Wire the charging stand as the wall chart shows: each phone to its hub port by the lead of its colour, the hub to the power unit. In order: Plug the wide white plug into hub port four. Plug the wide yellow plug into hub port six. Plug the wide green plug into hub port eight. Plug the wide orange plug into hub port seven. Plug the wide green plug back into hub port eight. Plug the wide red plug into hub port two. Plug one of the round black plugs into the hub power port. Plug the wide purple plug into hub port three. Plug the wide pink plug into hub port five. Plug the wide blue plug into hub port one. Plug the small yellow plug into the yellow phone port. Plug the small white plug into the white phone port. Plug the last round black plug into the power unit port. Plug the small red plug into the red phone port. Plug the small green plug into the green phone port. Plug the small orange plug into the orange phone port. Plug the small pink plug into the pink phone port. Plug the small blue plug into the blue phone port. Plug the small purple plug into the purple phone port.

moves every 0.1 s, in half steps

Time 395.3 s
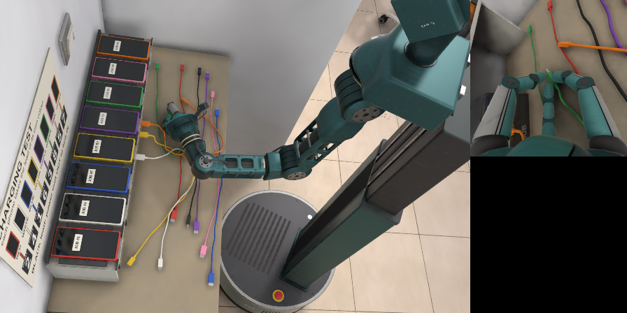C560 R497803448467554578536583458014t500485652i514508653m488507652e588781402

R500504500
Ri498499499
hold
hold
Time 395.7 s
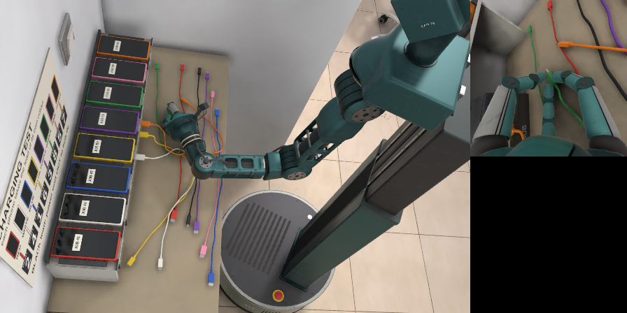C560 R497803448467554578536583458014t500485652i514508653m487507652e588781402

Rm498501501
hold
R502504501498500503500m497501501
R502504501495500508500
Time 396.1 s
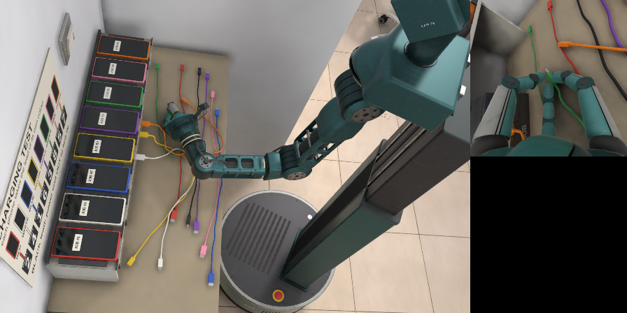C560 R497803448467554577535583458014t500485652i514508652m487507652e588781402

R502506501492500512500
R502506501491500513500m498501501
R502506501491500513500
R500506500492500516500
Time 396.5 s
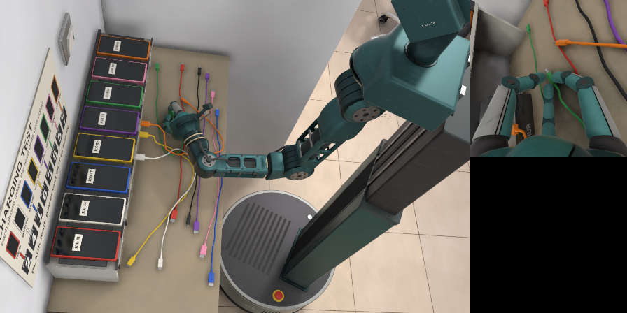C560 R497803448461554574527584453014t500485652i513508652m487508652e590781402

R500506500493500515500
hold
hold
hold
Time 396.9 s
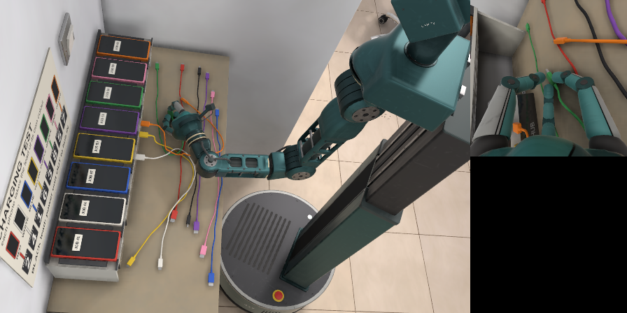C560 R497803448458554573522584450015t500485652i513508652m486508652e591782402

R497504501497500501500t500498500i501500499m496502501
R496504500497502501500
R496506500499506502500i502501499m496503501
R496506500500510500500i501501500
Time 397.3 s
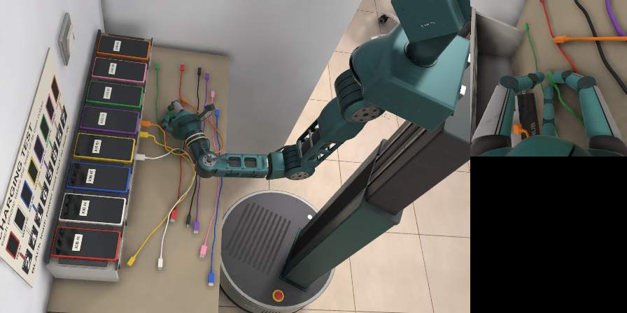C560 R497803448459554573520584449019t500483652i515508652m483510653e590781402

R497506501499510497500
R497508501502512494500m501500500
R497508501503512492500i501501501m502499499
R496510502503512492500
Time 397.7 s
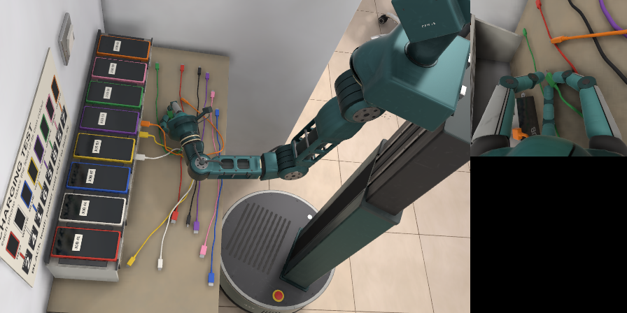C560 R497804448467554577518584449019t500483652i515508652m484509653e584780402

R498510503502508494500i501501501m501499500
R499510502500502496500
R501510503500500496500i501501502
hold
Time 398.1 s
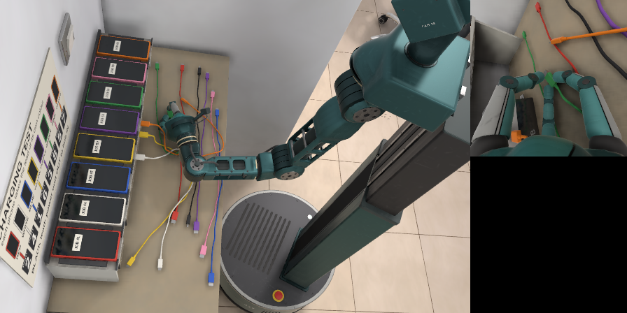C560 R496804448470554579519584449018t500483652i515509652m485509652e582780401

hold
R501512503
Ri502501501
Rt500504500i499500500
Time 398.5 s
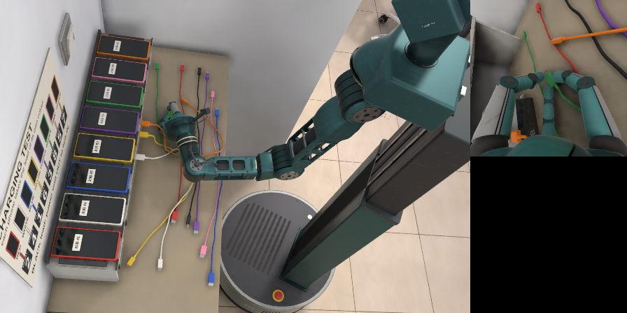C560 R496804448471554579519584449018t500483652i515508653m485509652e581780401

hold
R501514503t500504500
R501516503t500501499i495497498m505497498
Rt500505497i489493494m511494495
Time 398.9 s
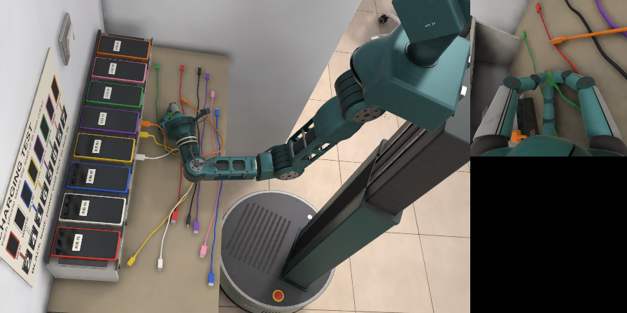C560 R496804448471554579519584450014t500487652i514508652m485508652e581780401

R501518503t500509494i483490490m517490491
Rt500509494i482490489m517490490
Rt500506497
Rt500502499
hold
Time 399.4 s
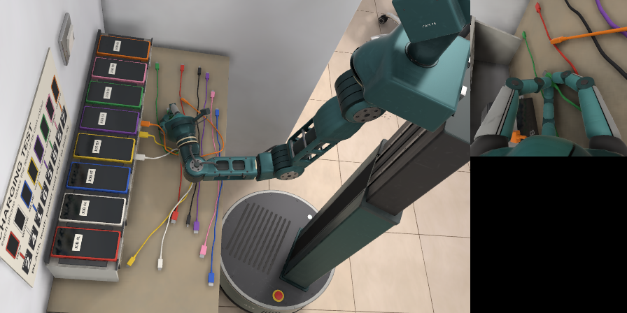C560 R496804448471554579519584450006t500497646i513508652m487508651e581780401

R501514503
R501508503
R501504503
R501498503
R501494503
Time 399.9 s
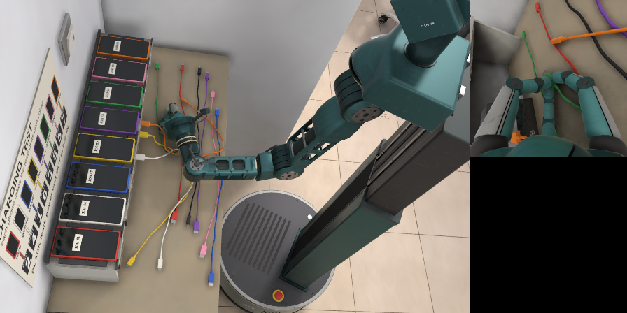C560 R496804448471555579519584449006t500497646i513508652m486508652e582780401

R501488503
R502480501
R500466500
R500466500i482490490m517490490
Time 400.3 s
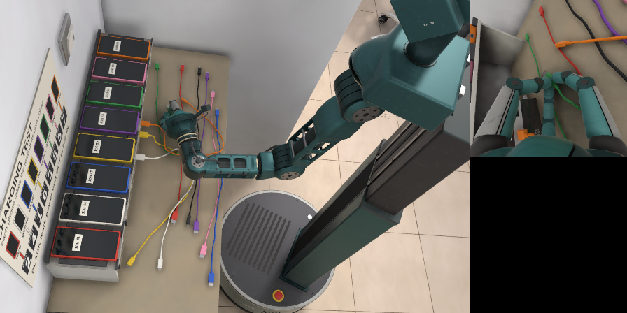C560 R496799449471555579520584449006t500497646i513508652m486508652e582780401

R500482500
hold
hold
R500500500
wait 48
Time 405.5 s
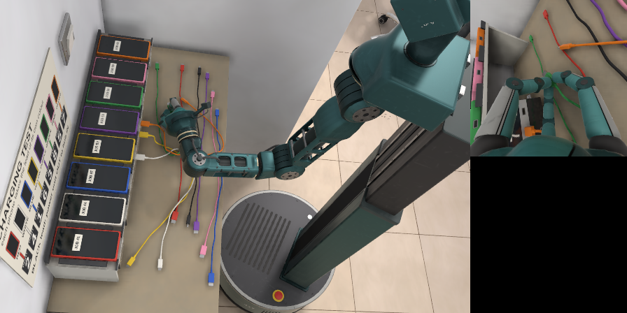C560 R496797449471555579520584449007t500496646i513508652m487508651e582780401

R500484507502488508500
R497468515504476517500
R499462516503464521500
R500462512503456521500
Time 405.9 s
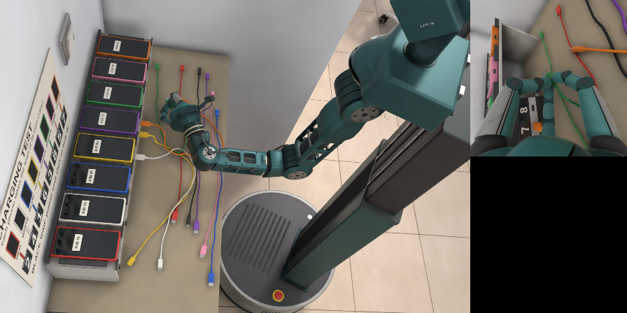C560 R495792451454550574519586453007t500496646i513508652m487508651e591782403

R501474503505454515500
R499486497505454508500
R495490492507454504500
R494490491508456503500
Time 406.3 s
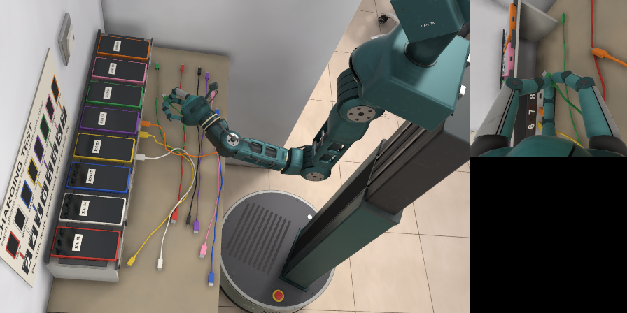C560 R494787450429544555527589464007t500496646i513508652m487508651e605782403

R491494487507456500500
R491494487506458494500
R493498486504460491500
R491496485505462489500
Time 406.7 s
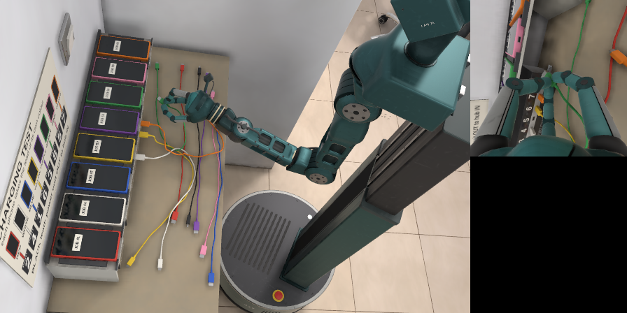C560 R492786447417545533539589477007t500496646i513508652m487508651e609782401

R489494484504464486500
R490494486502466482500
R494502487498468477500
R495508485497472475500
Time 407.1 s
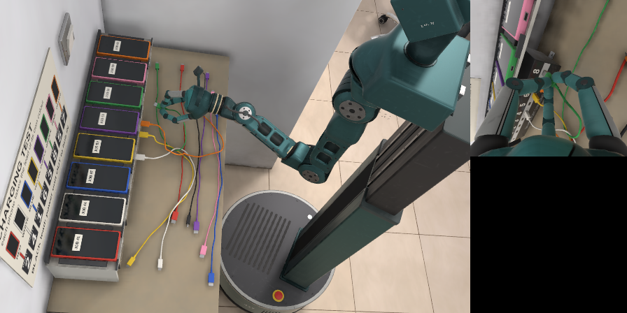C560 R491786443417555513554584491007t500496646i513508652m487508651e604782402

R496512488497478475500
R492516490497482479500
R482520495496490488500
R472522499
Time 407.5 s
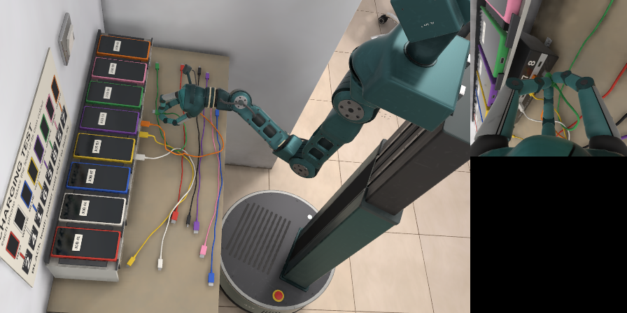C560 R489790441426567501567574496007t500496646i513508652m487508651e598782406

R479514499
hold
R500498500
hold
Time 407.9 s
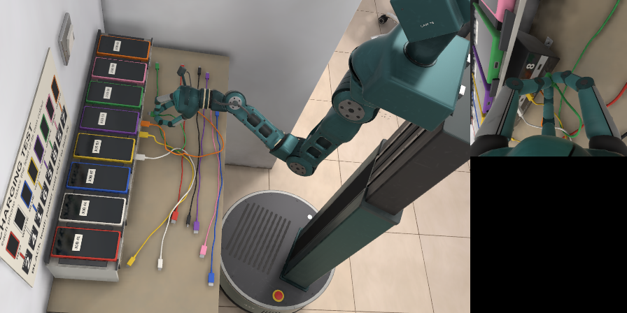C560 R486792441426567501567574496007t500496646i513508652m487508651e596782407

hold
hold
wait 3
R492500502
R483500501
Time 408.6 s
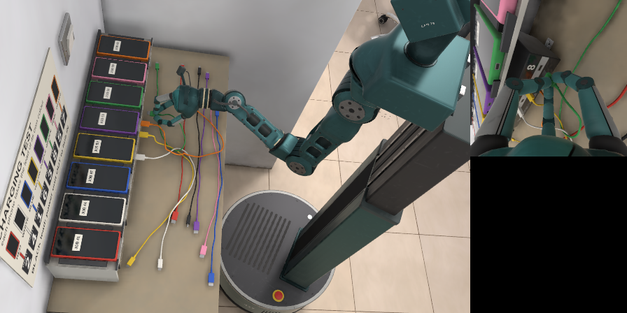C560 R485792441426567501567574496007t500496646i513508652m487508651e596782407

R483500501
R488502500501500498500
R493502500
R493500500
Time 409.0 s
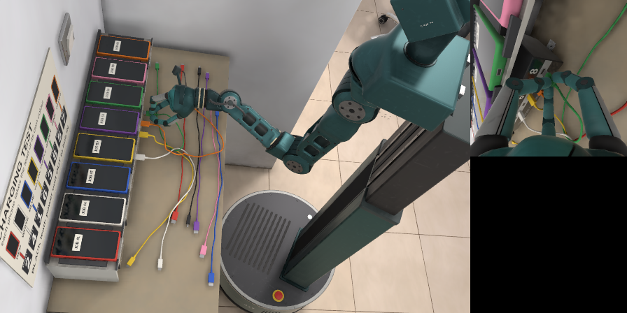C560 R482792441426567501567574497007t500496646i513508652m487508651e593782408

R493498500t500501500
R493500500
R494500501
R494500501i481489489
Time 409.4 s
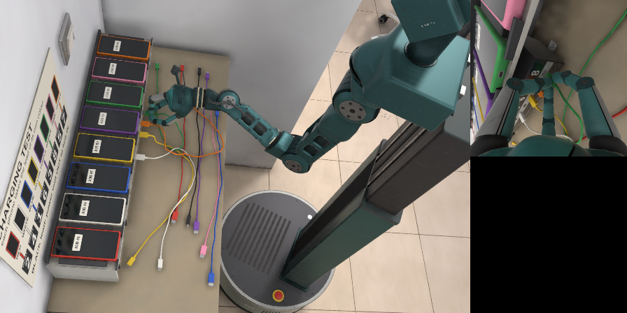C560 R482792441426567501567574497006t500497646i513508652m487508651e592782409

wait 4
Rt500498501i484491491m515491492
Rt500502499i478487487m521488488
Rt500506497i475485483m524486484
hold
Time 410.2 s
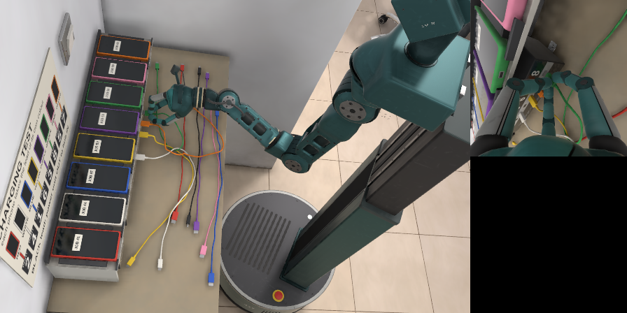C560 R481792441426567501567574497004t500499645i513508652m487508651e592782409

R496502500m524486484
Rt500501499i474485482
R496500500
hold
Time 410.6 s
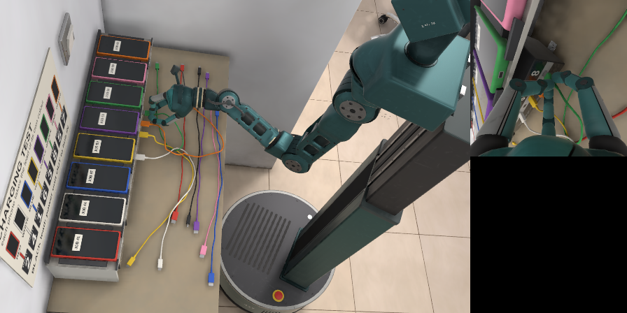C560 R481792441426567501567574497005t500502643i513508652m487508651e592782409

R493500500
hold
R491502499
R488502500
